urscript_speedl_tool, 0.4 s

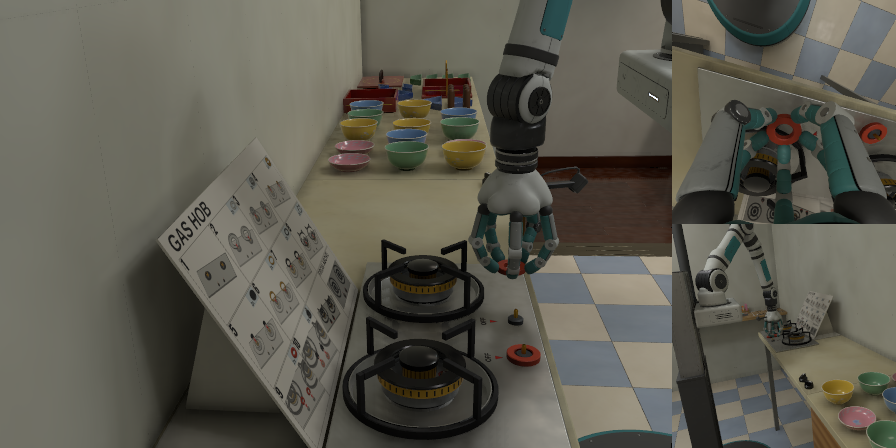R 248 446 983, 0 100 0, -72 0 -70, 39, tips 0 -27 146, 26 -9 146, 16 23 146, -16 22 146, -27 -9 146. Base. Camera 521, -2 35 94, 100 4 0

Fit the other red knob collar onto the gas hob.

speedl(in_tool([0.100, 0.123, 0.047, 0.00, 0.00, 0.00]), a=5)
rq_move(216)
set_thumb([0.000, 0.000, 0.000])
set_index([0.000, 0.000, 0.000])
set_middle([0.000, 0.000, 0.000])
set_ring([0.000, 0.000, 0.000])
set_little([0.000, 0.000, 0.000])
set_base([0.000, 0.000, 0.000])
